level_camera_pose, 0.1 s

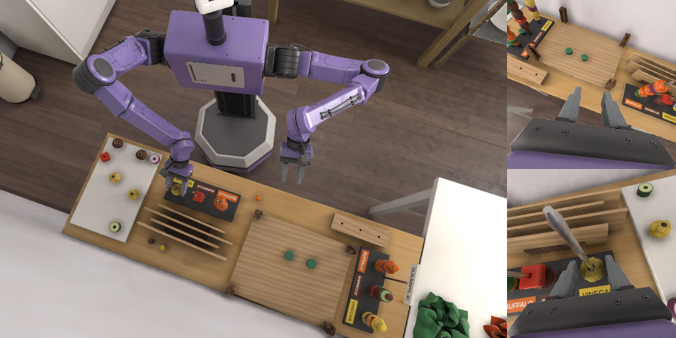R -300 1231 209, -22 74 -63, -94 0 33, 50. L 121 1054 215, -8 74 -67, -99 0 12, 39. Base. Camera 1303, 0 97 23, 100 0 0
R425808302478574437406500533050 L530763304492574433401500512039 B500500500

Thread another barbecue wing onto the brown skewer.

R426798307478574437406500533050
